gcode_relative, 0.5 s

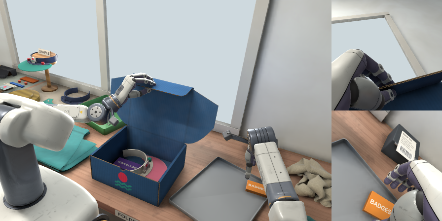R 627 -388 111, 0 -3 -100, 100 5 -1, 66, tips 15 6 125, 20 87 125, 4 87 125, -13 87 121, -27 89 109. L 617 20 342, 79 -61 -7, -8 1 -100, 0, tips 15 -40 124, 21 -54 125, 4 -55 126, -13 -56 123, -29 -54 111. Camera -184 -413 739, 80 37 -48, 45 -89 6

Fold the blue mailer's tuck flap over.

T1 G91 G1 X15.8 Y-17.6 Z-43.4 A1.8 B-0.1 C0.1 S65.9
T2 G91 G1 X1.8 Y-0.1 Z-9.4 A-0.2 B-8.7 C-0.1 S0.0
T2 M100 (thumb) 1.5 -0.2 0.0
T2 M100 (ring) 0.3 1.2 -0.3
